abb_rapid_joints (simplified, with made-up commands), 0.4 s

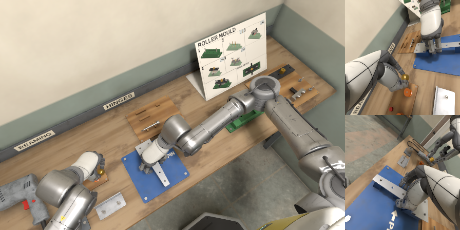R joints 70 37 -77 118 69 -52 10, 509 72 57, 0 -3 -100, 6 100 -3, 39, tips 14 23 134, 26 78 135, 7 78 135, -11 45 65. L joints 58 81 -62 126 78 -46 15, 581 260 137, 0 0 -100, -67 74 0, 7, tips 16 -35 135, 16 -68 136, 7 -48 73, -11 -45 64. Torso joints 721. Camera 252 183 935, 41 -30 -86, -57 -82 2
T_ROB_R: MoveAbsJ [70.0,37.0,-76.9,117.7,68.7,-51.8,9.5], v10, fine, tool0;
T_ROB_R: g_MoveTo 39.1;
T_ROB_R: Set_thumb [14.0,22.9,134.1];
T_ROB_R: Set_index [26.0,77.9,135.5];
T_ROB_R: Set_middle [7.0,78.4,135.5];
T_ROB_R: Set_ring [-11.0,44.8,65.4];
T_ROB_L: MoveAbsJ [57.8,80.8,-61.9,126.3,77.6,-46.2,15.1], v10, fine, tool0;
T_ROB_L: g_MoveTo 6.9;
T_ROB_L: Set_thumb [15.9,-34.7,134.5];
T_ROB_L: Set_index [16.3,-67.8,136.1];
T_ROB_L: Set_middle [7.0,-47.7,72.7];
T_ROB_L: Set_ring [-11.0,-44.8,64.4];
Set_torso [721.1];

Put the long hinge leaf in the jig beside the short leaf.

T_ROB_R: MoveAbsJ [71.6,37.8,-75.7,118.8,70.6,-52.8,10.0], v50, fine, tool0;
T_ROB_R: g_MoveTo 39.2;
T_ROB_R: Set_thumb [13.6,22.2,134.1];
T_ROB_R: Set_index [26.0,77.8,135.4];
T_ROB_R: Set_middle [6.9,78.6,135.4];
T_ROB_R: Set_ring [-11.0,43.7,70.5];
T_ROB_L: g_MoveTo 0.0;
T_ROB_L: Set_thumb [17.0,-39.9,133.2];
T_ROB_L: Set_index [16.6,-62.4,134.8];
T_ROB_L: Set_middle [6.9,-47.8,72.9];
T_ROB_L: Set_ring [-11.0,-44.8,64.5];
